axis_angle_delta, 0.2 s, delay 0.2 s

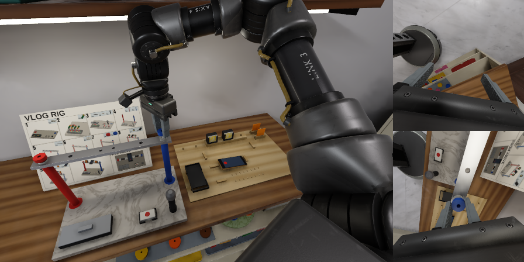R 530 -242 271, 0 0 -100, 99 14 0, 29. L 355 411 236, 0 0 -100, 89 46 0, 110. Base. Head -38 38. Camera 118 -54 619, 61 -49 -62, -62 -78 0

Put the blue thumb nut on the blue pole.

right position: 0.0 0.1 -1.0; gripper: 2.1
left position: 0.0 0.0 0.0
base: 0.0 0.0 0.0
